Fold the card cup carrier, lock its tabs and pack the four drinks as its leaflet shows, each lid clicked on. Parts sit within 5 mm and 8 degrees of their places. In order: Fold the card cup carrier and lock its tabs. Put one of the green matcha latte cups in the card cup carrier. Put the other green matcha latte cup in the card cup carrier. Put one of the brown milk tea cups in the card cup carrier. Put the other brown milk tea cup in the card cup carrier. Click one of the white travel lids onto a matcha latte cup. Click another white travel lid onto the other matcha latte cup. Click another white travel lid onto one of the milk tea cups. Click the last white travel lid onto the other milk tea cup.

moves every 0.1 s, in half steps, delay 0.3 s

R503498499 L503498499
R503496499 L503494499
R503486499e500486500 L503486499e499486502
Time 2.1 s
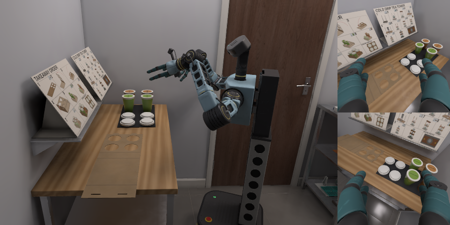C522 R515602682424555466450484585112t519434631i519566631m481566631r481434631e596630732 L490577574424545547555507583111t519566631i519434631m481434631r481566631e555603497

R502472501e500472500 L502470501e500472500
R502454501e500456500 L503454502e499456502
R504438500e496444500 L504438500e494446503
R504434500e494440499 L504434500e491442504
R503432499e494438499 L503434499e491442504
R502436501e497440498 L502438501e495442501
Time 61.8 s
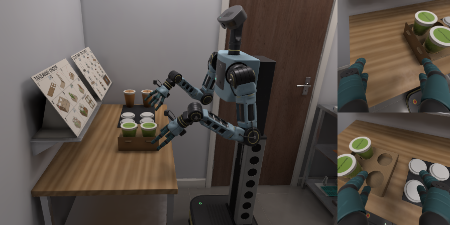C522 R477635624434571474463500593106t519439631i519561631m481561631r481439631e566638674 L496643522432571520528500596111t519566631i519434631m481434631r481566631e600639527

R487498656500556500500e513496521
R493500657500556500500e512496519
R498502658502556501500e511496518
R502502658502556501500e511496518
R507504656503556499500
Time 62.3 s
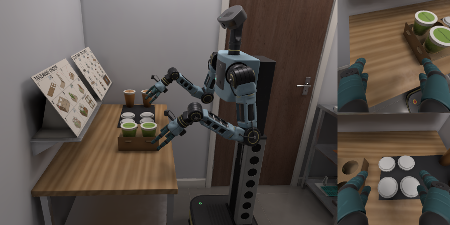C522 R471634654429571498498501600106t519439631i519561631m481561631r481439631e569637679 L496643523432571520528500596111t519566631i519434631m481434631r481566631e600639527

R512506657503556499500
R515508656503554499500
R517508655502554501500e500494516
R519508649502552501500e495492518
R517506627500546500500e493492517
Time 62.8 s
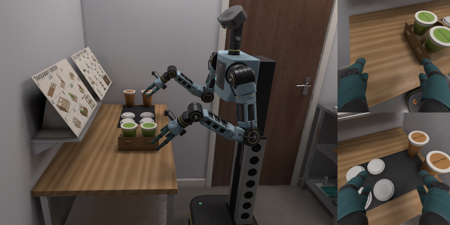C522 R471635684433571523533501594106t519439631i519561631m481561631r481439631e571637682 L496643523432571520528500596111t519566631i519434631m481434631r481566631e600639527

R513504597500536500500
R510502563500524500500
R507502536
R505500519502508501500
hold
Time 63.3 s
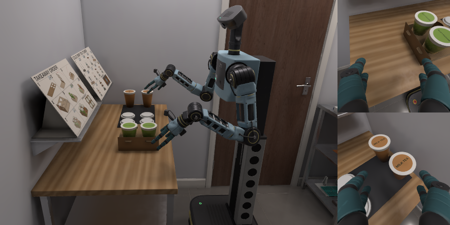C522 R474636711444571542561501580106t519439631i519561631m481561631r481439631e571636685 L496643523432571520528500596111t519566631i519434631m481434631r481566631e600639527

hold
hold
hold
R492516509
R482534520
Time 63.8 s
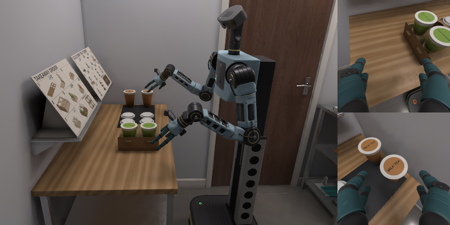C522 R474637716446571546566501575106t519439631i519561631m481561631r481439631e570635685 L496643523432571520528500596111t519566631i519434631m481434631r481566631e600639527

R469550531
R463560536
R459564539
R460564537
R465558533e481492510
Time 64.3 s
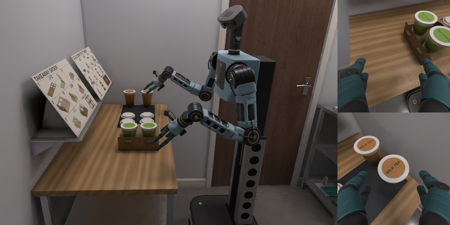C522 R471642719447571546566500575106t519439631i519561631m481561631r481439631e570635685 L496643523432571520528500596111t519566631i519434631m481434631r481566631e600639527

R470550529
R482534520
hold
R498506503
hold
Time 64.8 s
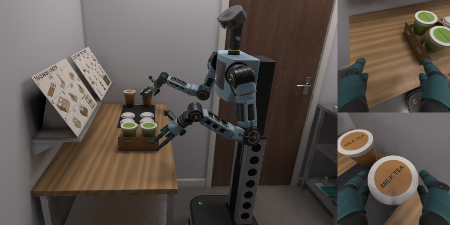C522 R464653726447571546566500575106t519439631i519561631m481561631r481439631e566634686 L496643523432571520528500596111t519566631i519434631m481434631r481566631e600639527

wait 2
Rt500513500i500488500m500489500r500512500
hold
Rt500512500i500489500m500489500r500511500
Rt500497500i500490499m500490499r500510499
Rt500513501i500482501m500483501r500518501
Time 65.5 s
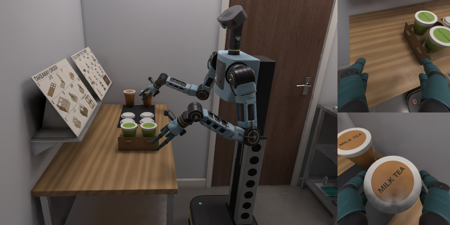C522 R463655727446571546566500575101t519442631i519559631m481559632r481441631e565634687 L496643523432571520528500596111t519566631i519434631m481434631r481566631e600639527

Rt500529498i500462496m500463496r500537496
Rt500542493i500449488m500451487r500550487
Rt500536494r500547487
R501480498t500528496i500455491m500460491r500540490
R501452498t500520499i500465496m500470496r500529495
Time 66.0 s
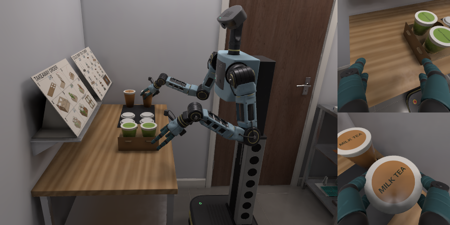C522 R463655727446571546566501575078t519453631i519547631m481542632r481458632e565634687 L496643523432571520528500596111t519566631i519434631m481434631r481566631e600639527

R500422488500496500500t500513501i500476500m500482499r500518499
R499400469500490500500t500509501i500483501m500488500r500511500
R498398439502478501500t500508501i500486501m500491500r500509500e483490509
R496418403502466501500t500513500i500479500m500484499r500515499e493496505
R493444376502456501500t500522499i500466497m500471496r500527496e501502498
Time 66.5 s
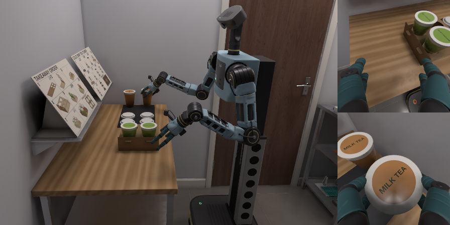C522 R462652727446571546566501575075t518455630i519547631m481542632r481459632e564633687 L496643523432571520528500596111t519566631i519434631m481434631r481566631e600639527

R489466358500450500500t500525498i500461495m500467494r500532494e503506490
R490478349500446500500t500523499i500463496m500468495r500531495e501506487
R489484346500446500500t500520499i500468497m500474496r500526496e497506485
R489486346500444500500t500517500i500473499m500478498r500522498e493504484
R489486346500444500500t501514501i500476500m500482499r500518499e487502483
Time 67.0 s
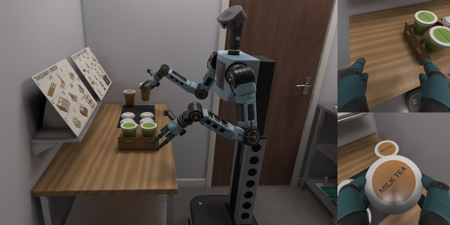C522 R461637709438570534548500588076t518455631i519547631m481542632r481459632e563633687 L496643523432571520528500596111t519566631i519434631m481434631r481566631e600639527

R487488345497444501500t501513501i500478500m500484499r500516499e480500482
R488490343497444501500i500479500r500515499e477500480
R488490343497444501500t500519499i500471498m500476497r500523497e471498479
R487492345500444500500t500522499i500466497m500471496r500528496
R487492345500444500500t500523498i500465496m500470495r500529495
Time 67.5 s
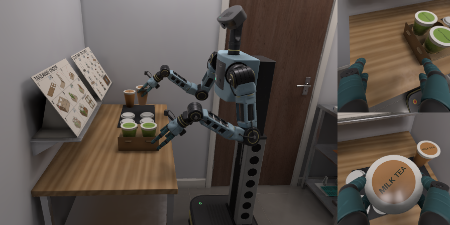C522 R458635680430571511515499599077t519454631i519547631m481542632r481458632e562634684 L496643523432571520528500596111t519566631i519434631m481434631r481566631e600639527

R487494345499444502500t500520499i500467497m500473496r500526496
R487494345497444501500t500518499i500471498m500477497r500523497
R487494345497444501500t500515500i500475499m500481498r500519498
R487496345497444501500t500513501i500477500m500483499r500517499
R487498345499444502500i500479500m500484499r500515499
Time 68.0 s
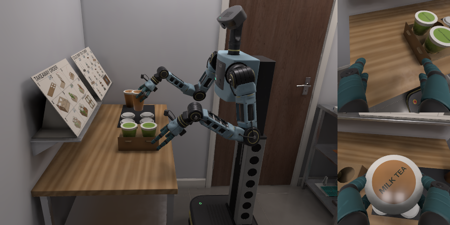C522 R455634650431571486479499598076t519455631i519547631m481542632r481459632e555633679 L496643523432571520528500596111t519566631i519434631m481434631r481566631e600639527

R486498347499444502500t500513500m500485499r500514499
R487498350499446502500t500518500i500473499m500478498r500521498
R488498364499450502500t500521499i500467497m500473496r500527496
R492498389499460502500
R496496422497470501500i500469498m500474497r500525497
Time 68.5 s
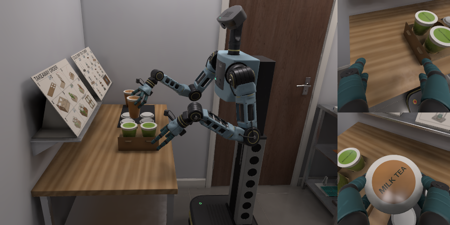C522 R452634620441571462445500584077t518454631i519547631m481542632r481458632e546630670 L496643523432571520528500596111t519566631i519434631m481434631r481566631e600639527

R500494452t500518500i500471499m500477498r500522498
R501494473497490501500t500516500i500474499m500480498r500520498
Rt500515501i499476500m499481499r499518499
Rt501514501m499482499r499517499
hold
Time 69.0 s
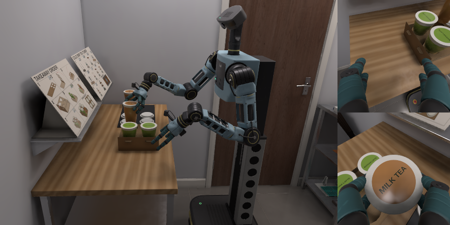C522 R450635599453571448426500567076t518455631i519547631m481542632r481459632e538626662 L496643522432571520528500596111t519566631i519434631m481434631r481566631e600639527

Rt500520499i499469498m499475497r499524497
Rt500524498i499463496m499469495r499531495
Rt500525498i499461495m499467494r499532494
Rt500522499i499463496m499469495r499530495
Rt500519499i499467497m499474496r499525496
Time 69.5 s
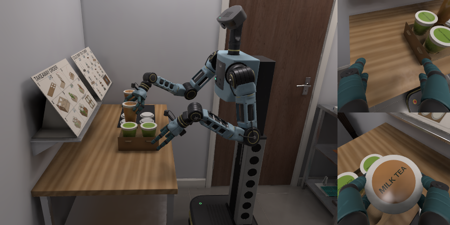C522 R450635597454571447425500566076t519454631i519547631m481542632r481459632e537625661 L496643522432571520528500596111t519566631i519434631m481434631r481566631e600639527

Rt500517500i499471499m499478498r499522498
Rt500515500i499473499m499480498r499519498
R503508502502500501500t500514500i499475500m499481498r499517498e499498506
R503530499t500515500m499481498r499518498
R503554499t500516500i499473499m499480498r499520498
R502572501503500499500t500517500i499472499m499478498r499521498
R503580502i499471499m499478498
R503580502i499471499m499478498
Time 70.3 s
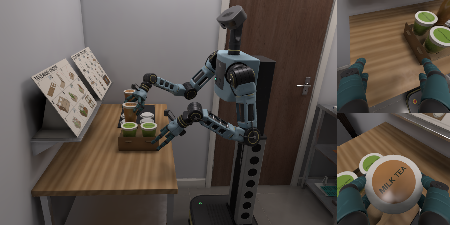C522 R449637597453571447425500566077t518454631i519547631m481542632r481459632e538625661 L496643522432571520528500596111t519566631i519434631m481434631r481566631e600639527

R505572503i499471499m499478498r499521498
R503556502
R503538502
hold
R503506502
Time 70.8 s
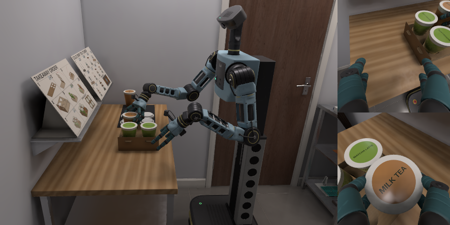C522 R449653597454572448425499566077t518454631i519547631m481542632r481459632e541628661 L496643522432571520528500596111t519566631i519434631m481434631r481566631e600639527

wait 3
Rt500513501i499478500m499483499r499516499
R502496501t500504501i500493501m500494500r500505500
R503494502t500499500i500501500m500501500r500499500
R505492503t500498500i500503500m500503500r500497500
Rt500496500i500504500m500505500r500495500
R508486507t500485500i500514500m500518499r500481499
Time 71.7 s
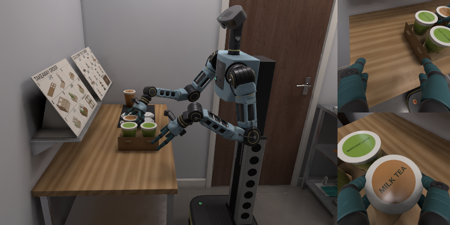C522 R449656597454572448425499566078t518453631i519548631m481542632r481458632e542629661 L496643522432571520528500596111t519566631i519434631m481434631r481566631e600639527

R517472519t500485499i500516499r500483499
R526452531t500490500i500514499m500512499
R537432544t500499500i500501500
R544418555500502500500t500502500i500495500
R541416574500510500500t500503500
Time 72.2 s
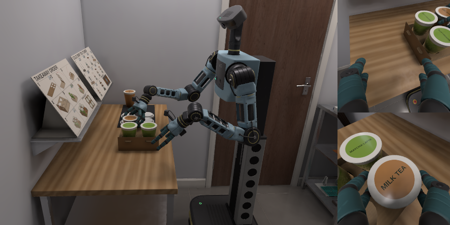C522 R450654598454572448425499566107t518439631i519562631m481556632r481444632e543629662 L496643522432571520528500596111t519566631i519434631m481434631r481566631e600639527

R533424591500520500500i500497500
R517444604500532500500
R502464614500542500500
R490476619500548500500e522504538
R484484620500552500500e520502534
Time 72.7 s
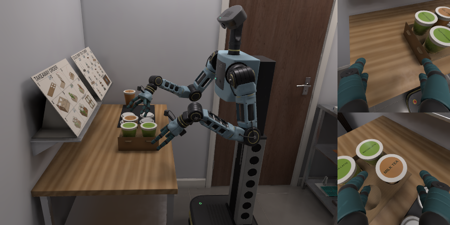C522 R457640609451571450428499569106t518439631i519561631m481560632r481439631e546631670 L496643522432571520528500596111t519566631i519434631m481434631r481566631e600639527

R482486621500554500500
R482490621500554500500
R482492621500554500500
R482494621500554500500
R481496623502554501500
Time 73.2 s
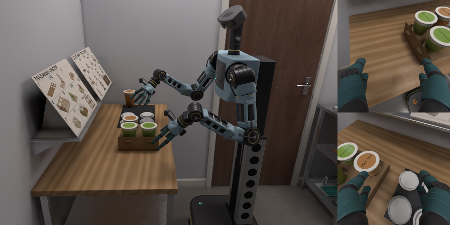C522 R455635631438571466451500587106t518439631i519561631m481560632r481439631e551632677 L496643523432571520528500596111t519566631i519434631m481434631r481566631e600639527

R481498623502554501500
R481500623502556501500
R480502620500556500500e495494509
R480502620500556500500
R480504620502554501500
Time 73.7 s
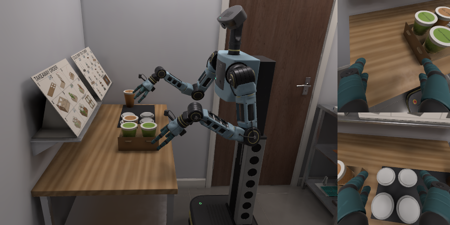C522 R451634655430571489484500599106t518439631i519561631m481560632r481439631e553632680 L496643523432571520528500596111t519566631i519434631m481434631r481566631e600639527

R480504620502554501500
R480506620502554501500
R480506620500554500500
R480506620500554500500e468480504
R481506618502554501500e464476507
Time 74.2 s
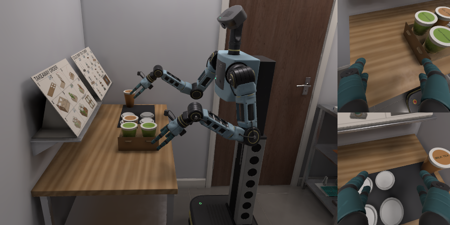C522 R446634678431571514520500598106t518439631i519561631m481561632r481439631e552631681 L496643523432571520528500596111t519566631i519434631m481434631r481566631e600639527

R481506614502552501500e461472508
R485504595502544501500
R490504575502534501500
R495502550502524501500
R498500529
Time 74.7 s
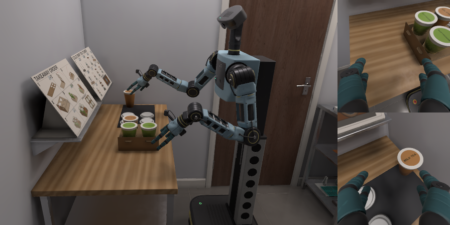C522 R442636701440571536552500585106t518439631i519561631m481560632r481439631e546627682 L496643523432571520528500596111t519566631i519434631m481434631r481566631e600639527

R501500514
hold
R502498504500502500500
R502498501
hold
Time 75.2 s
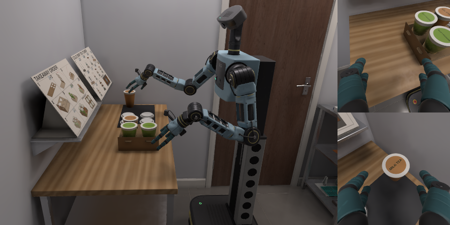C522 R440636712446571546565500576106t518439631i519561631m481560632r481439631e542624682 L496643523432571520528500596111t519566631i519434631m481434631r481566631e600639527

hold
R491516511
R482534524
R472550537
R465560542
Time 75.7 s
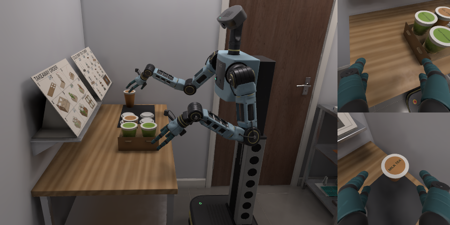C522 R440636712447571546566500575106t518439631i519561631m481560632r481439631e542624682 L496643523432571520528500596111t519566631i519434631m481434631r481566631e600639527

R462564543
R461564540
R464558535
R470548529
R480532519
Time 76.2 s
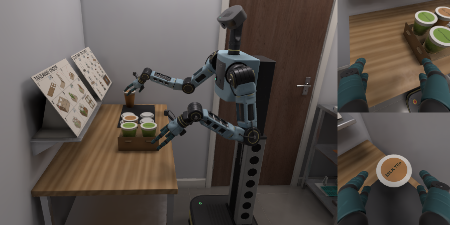C522 R435646718447571546566500575106t518439631i519561631m481561632r481439631e538621682 L496643523432571520528500596111t519566631i519434631m481434631r481566631e600639527

hold
R498506503
hold
hold
hold
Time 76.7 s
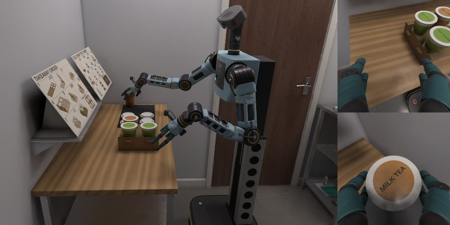C522 R429655724447571546566500575106t518439631i519561631m481561632r481439631e533616682 L496643523432571520528500596111t519566631i519434631m481434631r481566631e600639527

Rt500506500i500494500m500495499r500506500
Rt500513500i500488500m500489499r500512500
Rt500512500i500488500m500489500
Rt500512500i500489500m500489500r500511500
Rt500506501i500493501m500492501r500507501
Rt500519500i500471499m500472499r500528499
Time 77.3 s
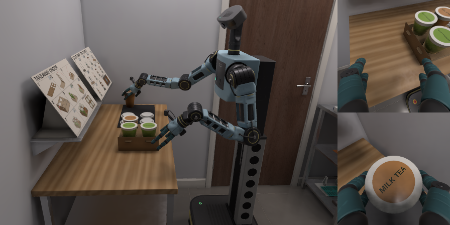C522 R428655724447571546566500575090t518448631i519554631m481554631r481446631e533616682 L496643523432571520528500596111t519566631i519434631m481434631r481566631e600639527

Rt500532496i500451491m500454490r500546491
Rt500537493i500445486m500451485r500548486
R503492499t500532495i500450489m500455488r500544488
R503468499t500525498i500459494m500464493r500535493
R504442498t501518500i500470498m500474497r500524497
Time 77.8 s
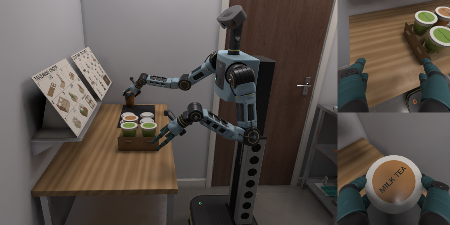C522 R429655724447571546566500575075t518455631i519547631m481542632r481459632e533616682 L496643523432571520528500596111t519566631i519434631m481434631r481566631e600639527

R509412484502494501500t501513501i500479500m500483499r500516499
R518398464500488500500t501510501i500483501m500487500r500511500e515510511
R530406432500476500500t500511501r500512500e531526511
R541428404500466500500t500518500i500472499m500478498r500521498
R549454383500458500500t500525498i500462496m500469495r500531495
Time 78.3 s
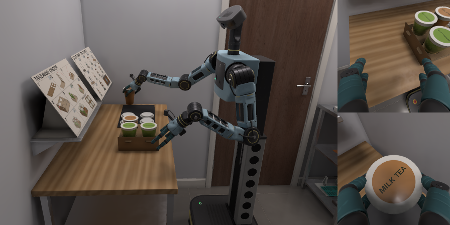C522 R429647723446571546565500576077t519454631i519547631m481542632r481458632e533616683 L496643523432571520528500596111t519566631i519434631m481434631r481566631e600639527

R553472371500452500500t500527497i500458494m500465493r500535493
R556482366500450500500t500526498i500460494r500534494
R558486363500448500500t500522499i500464496m500469495r500530495
R558488363500450500500t500519500i500469498m500474497r500525497e551534495
R556488362500450500500t500517500i500472499m500477497r500521498e546528496
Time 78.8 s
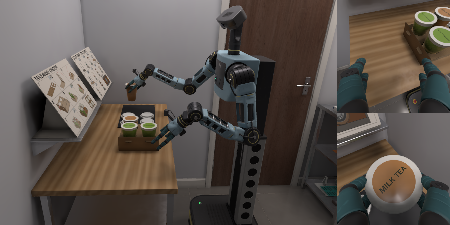C522 R436636704437571532545500589076t518455631i519547631m481541632r481459632e542623683 L496643523432571520528500596111t519566631i519434631m481434631r481566631e600639527

R556490362500450500500t500516500i500474499m500479498r500519498e540522498
R556492362498448499500r500520498
R556494362498448499500t500518500i500472499m500477498r500522498
R556492362498448499500i500471498m500477497r500523497
R556494362498448499500m500476497
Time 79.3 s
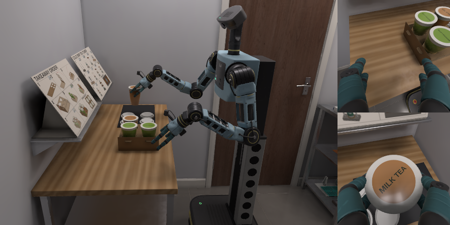C522 R445634680430570512517499599077t518454631i519547631m481542632r481459632e552630682 L496643523432571520528500596111t519566631i519434631m481434631r481566631e600639527

R556494362498448499500t500519500i500470498r500524497
R555496363498448499500e509508489
R556498362500448500500e505506487
R556498362500448500500e501504487
R556498362498448499500
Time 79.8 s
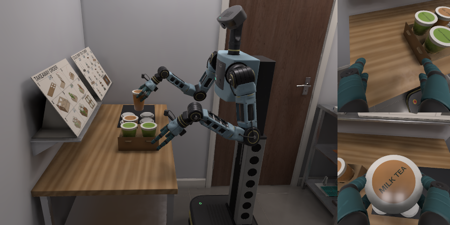C522 R457634651431571486480500598077t518454631i519547631m481542632r481459632e557634680 L496643523432571520528500596111t519566631i519434631m481434631r481566631e600639527

R555498363498448499500i500469498m500475497
R555500363497448501500
R554500365497450501500
R551502370497452501500
R545500390498460499500
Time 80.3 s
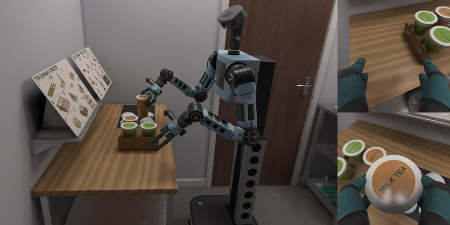C522 R467634624439571464449499586077t518454631i519547631m481542632r481459632e557635677 L496643523432571520528500596111t519566631i519434631m481434631r481566631e600639527

R535498414500468500500
R525498445500478500500
R516496468
hold
hold
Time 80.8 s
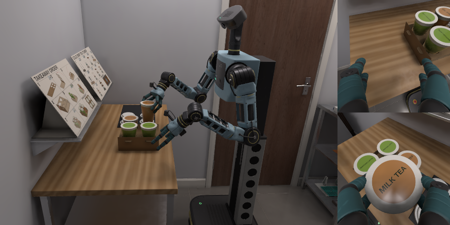C522 R475635602451571449428500569077t518454631i519547631m481542632r481459632e555635671 L496643522432571520528500596111t519566631i519434631m481434631r481566631e600639527

R504498500497498501500
hold
hold
hold
hold
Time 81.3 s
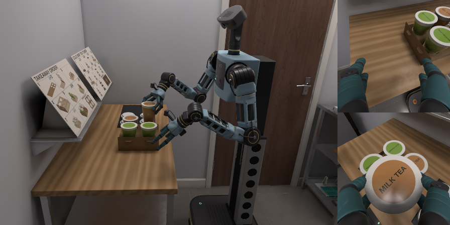C522 R477635599453571447425500566077t518454631i519547631m481542632r481459632e554635669 L496643522432571520528500596111t519566631i519434631m481434631r481566631e600639527

R503518499
R503542499503500499500
R503566499
R502578501
R503580502
R503576502
